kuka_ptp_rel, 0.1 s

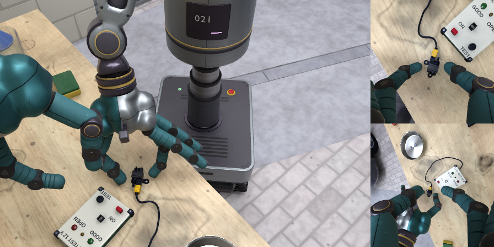R joints 25 58 45 57 144 -73 -101, 889 -210 1180, 7 37 -93, 38 -87 -32, 46, tips 0 -38 231, 37 164 207, 0 36 235, -37 164 207. L joints -43 70 -19 89 140 -26 -5, 742 -149 932, 35 14 -93, 28 -96 -4, 56, tips 0 46 233, 37 -164 207, 0 -39 234, -37 -164 207. Torso joints 237. Camera 1172 17 1682, -62 -6 -78, -9 100 0

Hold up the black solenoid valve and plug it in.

R: PTP_REL {A1 0.04, A2 -0.06, A3 0.01, A4 0.12, A5 0.01, A6 0.05, A7 0.03}
R: GRIP(46.6)
L: PTP_REL {A1 -0.14, A2 -0.96, A3 0.24, A4 0.51, A5 -0.10, A6 -0.51, A7 -0.11}
L: GRIP(54.3)
L: SET_thumb({thumb_x 0.0, thumb_y -1.5, thumb_z -0.1})
